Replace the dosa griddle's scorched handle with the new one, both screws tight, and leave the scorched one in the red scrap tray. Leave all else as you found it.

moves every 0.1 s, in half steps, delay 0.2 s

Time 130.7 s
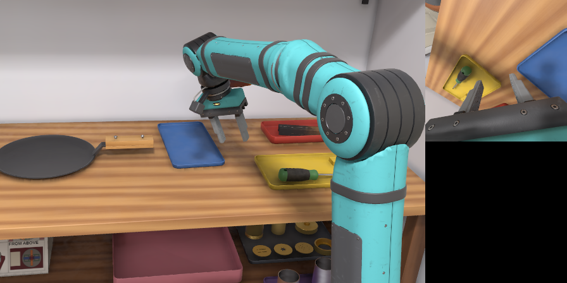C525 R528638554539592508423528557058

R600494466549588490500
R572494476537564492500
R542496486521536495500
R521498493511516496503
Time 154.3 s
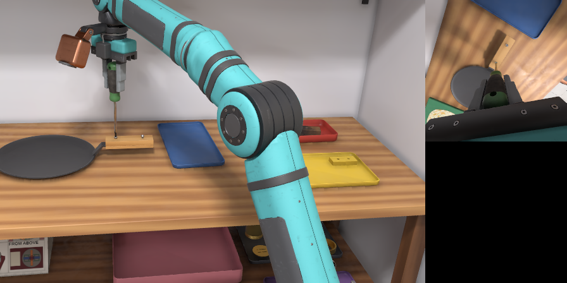C525 R445614571499600500571500429032

R501502497501648502500
R501502497502648499500
R502502499500648500500
R502502499500646500500
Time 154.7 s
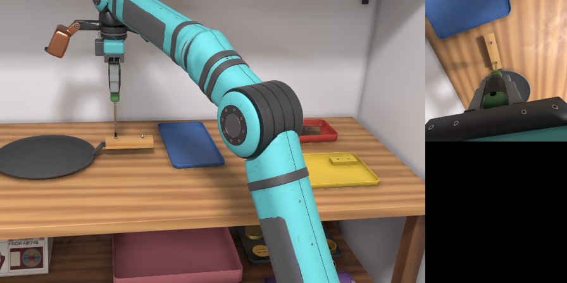C525 R445614571499600500497500400032

R502502499500646500500
R501502497502648499500
R501502497502648499500
R501502497502648499500
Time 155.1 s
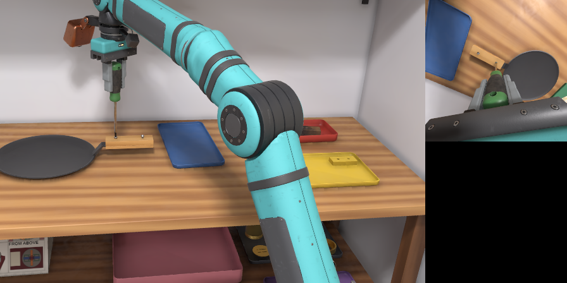C525 R445614571499600500426499433032

R502502499502648499500
R502502499500648500500
R502502499500648500500
R502502499500646500500
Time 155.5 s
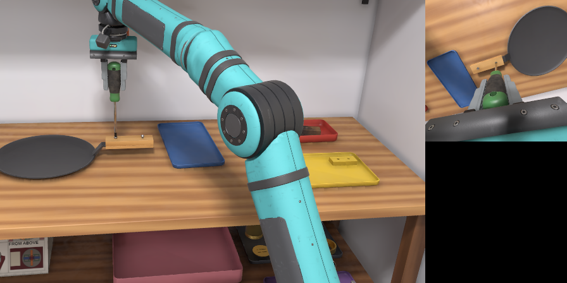C525 R445614571500600501400500509032

R501502497502646499500
R501502497502648499500
R501502497500648500500
R502502499500648500500
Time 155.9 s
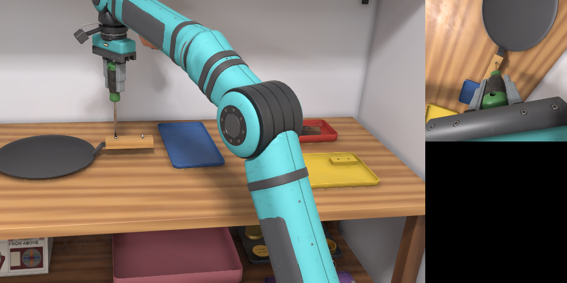C525 R445614571501600501446500584032

R502502499500648500500
R501502497500648500500
R501502497500626500500
R502502499500584500500
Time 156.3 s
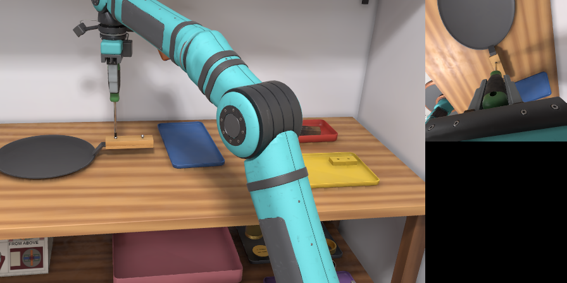C525 R445614571501600500525500597032

hold
hold
hold
hold
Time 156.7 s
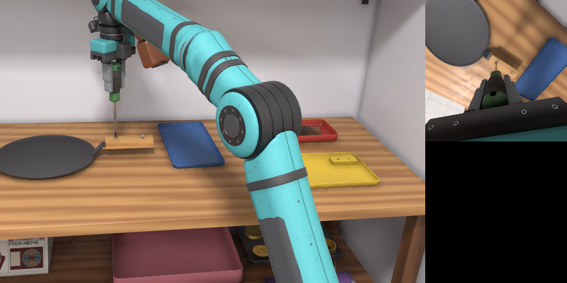C525 R445614571501600499557500582032

R501490497
R501478497500494500500
R503478497502456499500
R503484497503412501500
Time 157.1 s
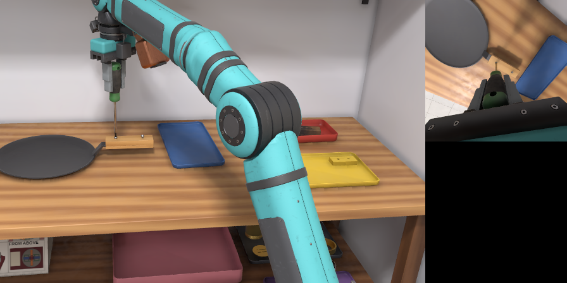C525 R445614571501600499557500582032

R503494497501378502500
R502498499500364500500
R502498499502358499500
R502496499502356499500
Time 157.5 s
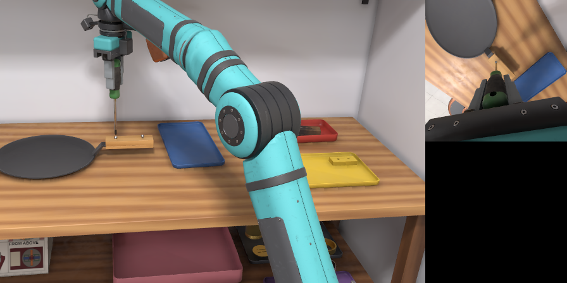C525 R445612571501600499514500599032

R501494497502354499500
R501496497500354500500
R501496497500354500500
R501496497501356502500
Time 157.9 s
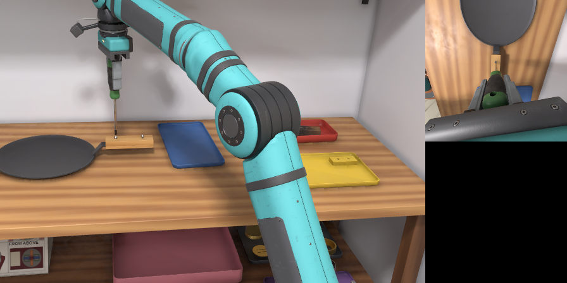C525 R445612571501600500438500578032

R503496497501356502500
R503496497501356502500
R504496499500354500500
R502496499500354500500
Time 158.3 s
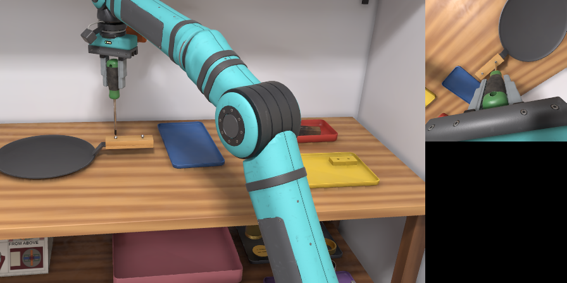C525 R445612571500600501400500509032

R501496497500354500500
R501496497501354502500
R501496497501354502500
R501496497500356500500
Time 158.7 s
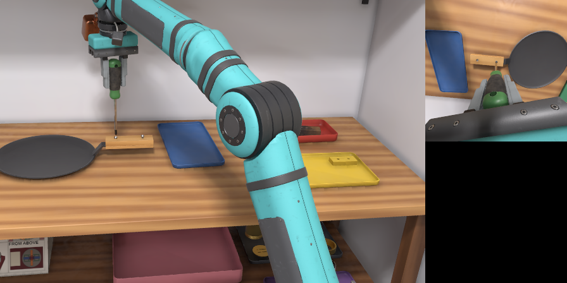C525 R445612571500600501433501426032

R501498497500356500500
R501498497500356500500
R503496497500354500500
R503496497500354500500
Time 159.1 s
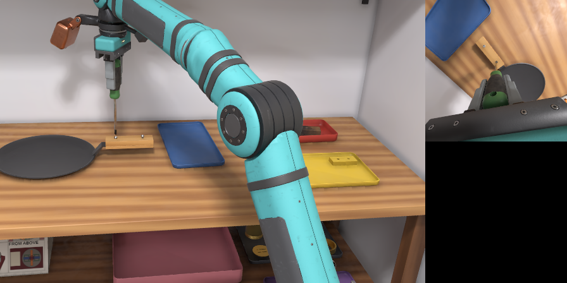C525 R445613571499600501508501400032

R503500497499354498500
R501504497499358498500
R501508497499392498500
R501510497
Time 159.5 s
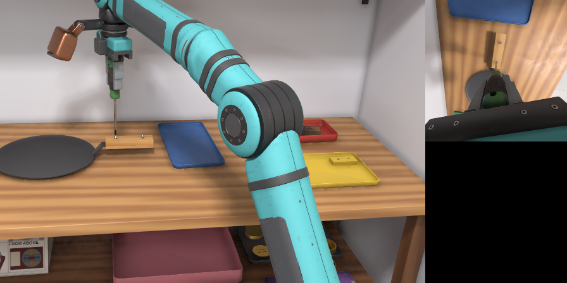C525 R445613571499600500571501430032

R501508497500508500500
R502506499500572500500
R502504499500616500500
R502504499500636500500
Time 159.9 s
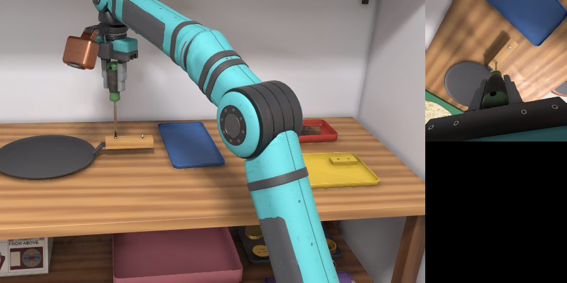C525 R445614571499600500585500447032

R502502499501644502500
R502502499501646502500
R502502499501648502500
R502502499502648499500
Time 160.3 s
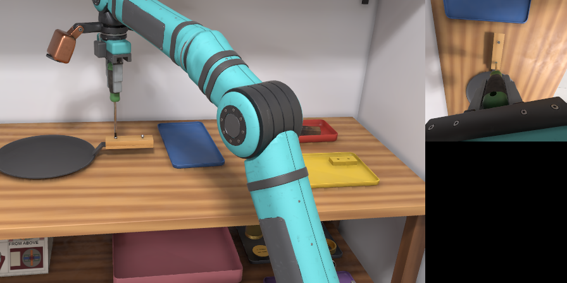C525 R445614571499600500534500406032

R502502499502648499500
R502504499502648499500
R502504499502646499500
R502504499502646499500
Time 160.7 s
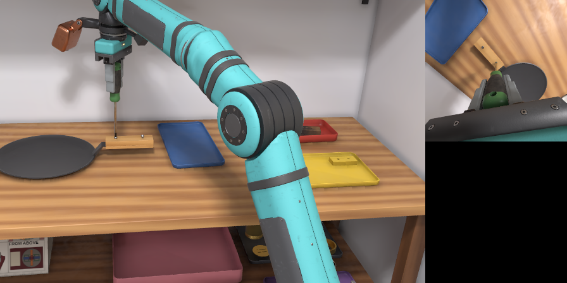C525 R445614571499600500454500411032

R502504499502648499500
R502504499502648499500
R502504499502648499500
R502504499502648499500
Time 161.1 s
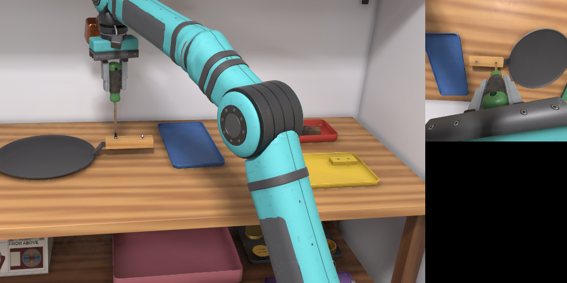C525 R445614571500600500404500472032

R501504497502648499500
R502504499502648499500
R502504499502646499500
R502504499500646500500
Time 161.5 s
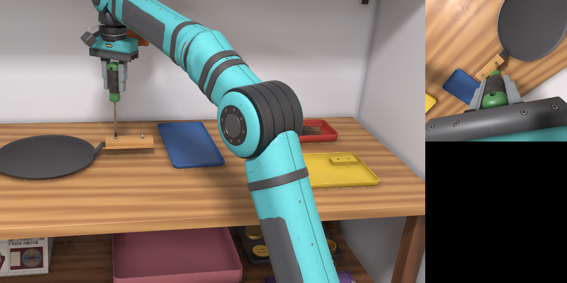C525 R445614571500600500414500551032

R502504499500646500500
R502504499500648500500
R502504499500648500500
R502504499500648500500
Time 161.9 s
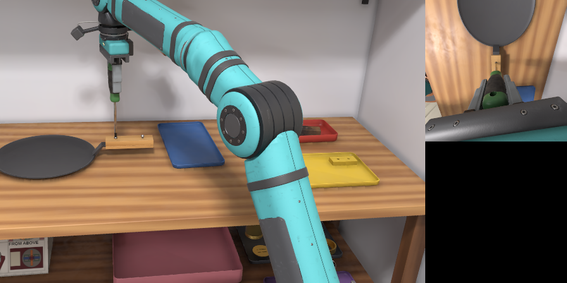C525 R446614571500600500478500598032

R502496499500620500500
R502482499500574500500
R502480499502508499500
R501482497502442499500
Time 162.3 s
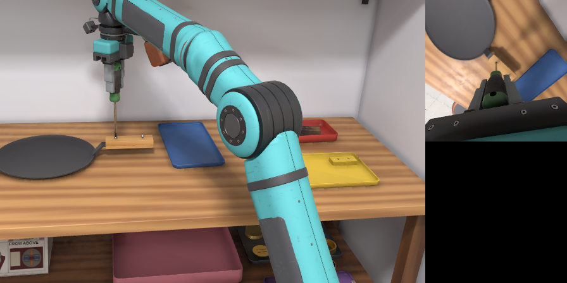C525 R445614571500600499554501584032

R503490495502392499500
R501496497500368500500
R502498499500358500500
R502496499500356500500
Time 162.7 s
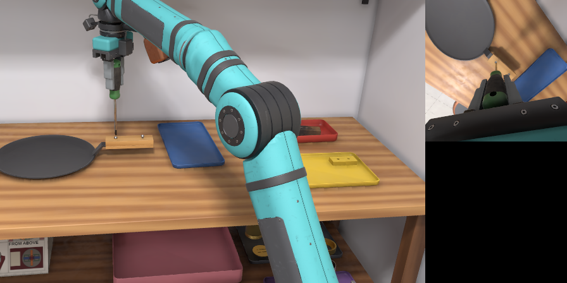C525 R445613571501600500522500598032

R501496497502356499500
R501496497503356501500
R503496497503356501500
R504496499500354500500
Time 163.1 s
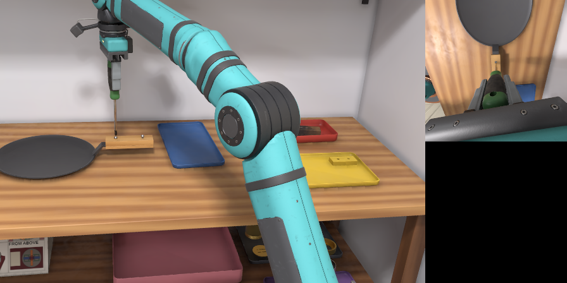C525 R445613571501600500445501583032

R504496499500354500500
R501496497500354500500
R501496497501354502500
R501496497501354502500
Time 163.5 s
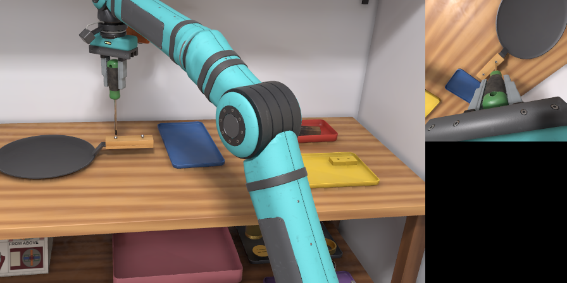C525 R445613572501600501401501516032

R501496497501356502500
R501496497500356500500
R501496497500356500500
R501496497500354500500
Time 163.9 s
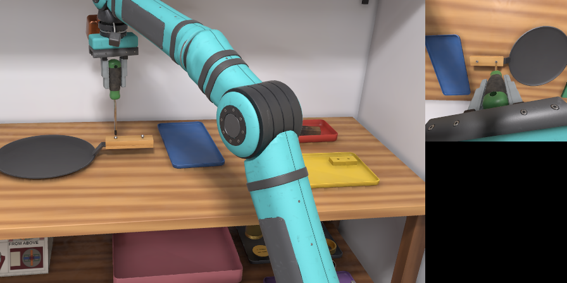C525 R445613571500600501427500432032

R501496497500354500500
R501496497500354500500
R503496497500354500500
R503496497500354500500
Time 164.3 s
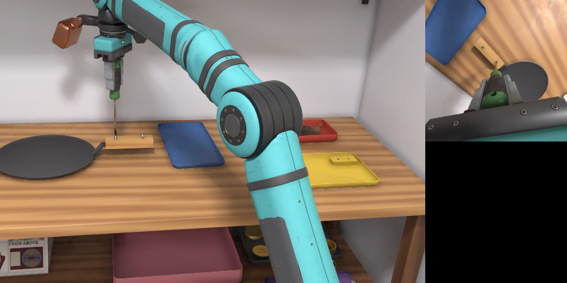C525 R445613571499600501490501401032

R503498497500356500500
R501502497499356498500
R501504497499376498500
R501502497499418498500
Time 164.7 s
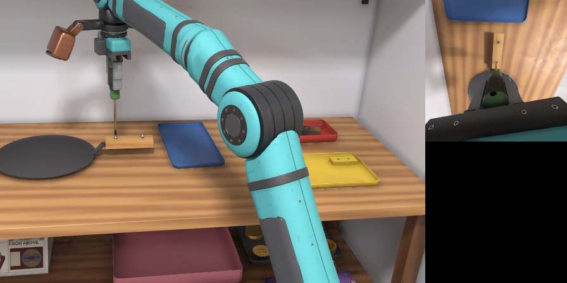C525 R445613571499600500565501424032

hold
hold
hold
R502496499500498500500
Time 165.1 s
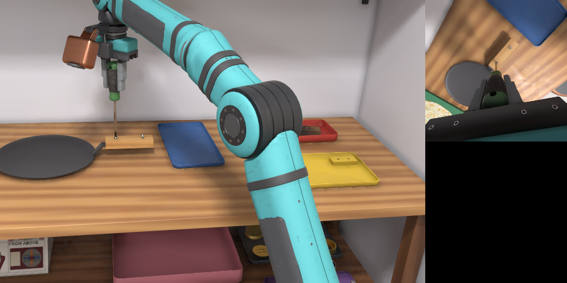C525 R445614571500600500592500461032

hold
hold
R503502497
R504506494500508500500
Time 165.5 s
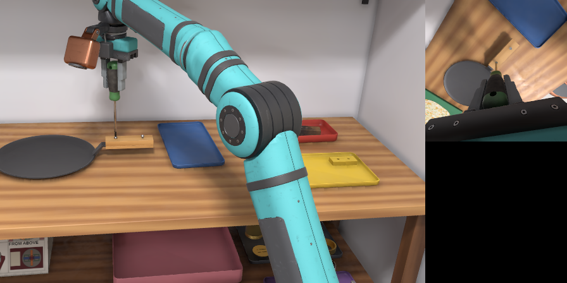C525 R445614571500600500592500462032

R503506495500546500500
R501502497501588502500
R501502497500622500500
R502502499498638501500
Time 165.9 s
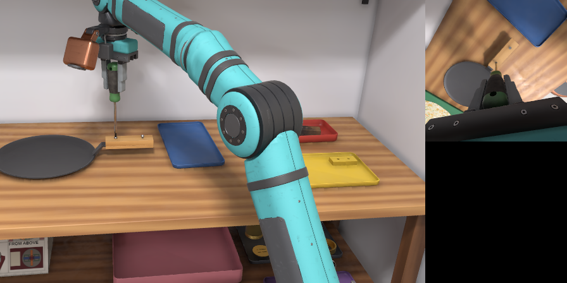C525 R445614571499600500587500450032

R502502499501644502500
R502502499501646502500
R501502497500646500500
R501502497500646500500
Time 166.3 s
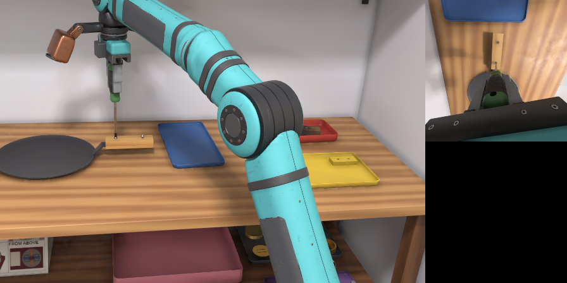C525 R445614571499600500520500402032

R501502497500646500500
R501502497500646500500
R502502499500646500500
R502502499500646500500
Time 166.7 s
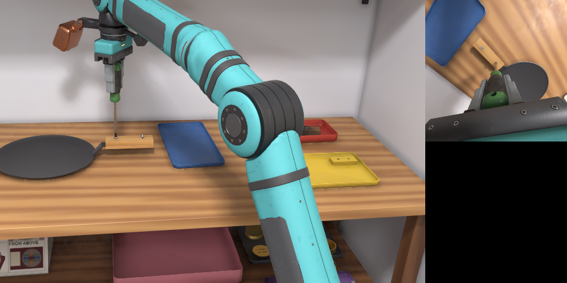C525 R445614571499600500451500413032

R502502499500646500500
R501502497500648500500
R501502497500648500500
R501502497499646498500
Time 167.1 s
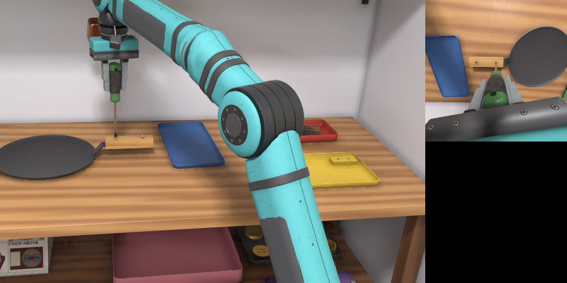C525 R445614571499600500401499486032

R501502497499646498500
R501502497499646498500
R501502497499646498500
R501502497500646500500
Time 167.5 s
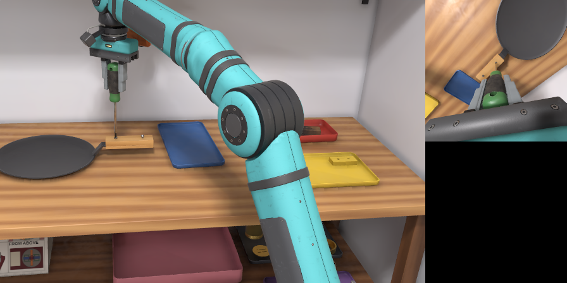C525 R445615571500600501416500555032

R501502497500646500500
R501502497500648500500
R502502499498648501500
R502502499498644501500
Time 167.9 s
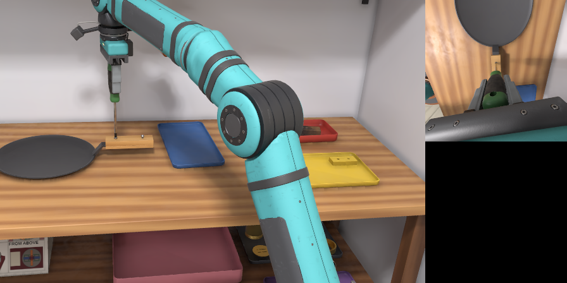C525 R445615571500600501482499598032

R502492499498610501500
R501480497
R501478497500492500500
R503482497500428500500
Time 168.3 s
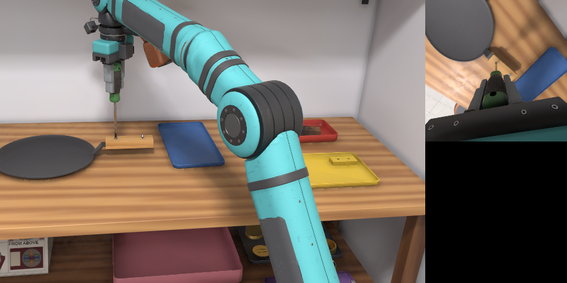C525 R445614571500600500552500585032

R503492497500384500500
R502498499500366500500
R502498499502358499500
R502496499502356499500
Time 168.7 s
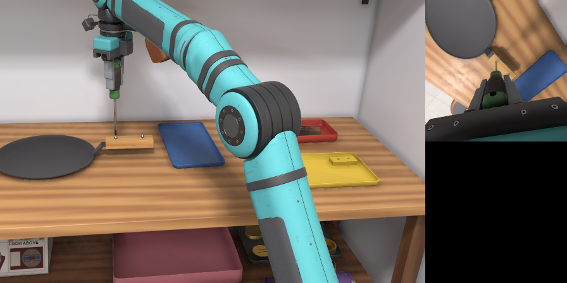C525 R445613571501600499508501600032

R501496497503356501500
R501496497501356502500
R501496497501354502500
R504496499500354500500
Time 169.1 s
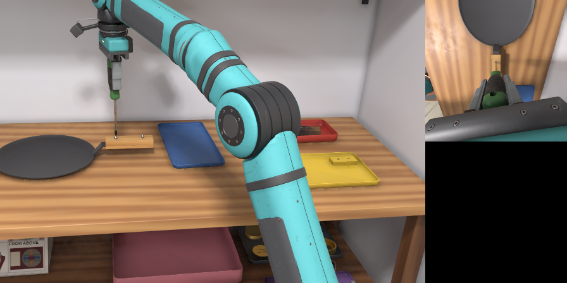C525 R445613571501600500441500581032

R501496497503354501500
R501496497503356501500
R501496497501356502500
R501496497500354500500
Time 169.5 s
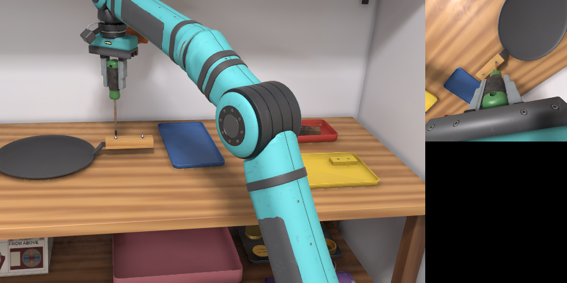C525 R445613571500600501400500502032

R502496499500354500500
R501496497500354500500
R503496497501354502500
R503496497501354502500
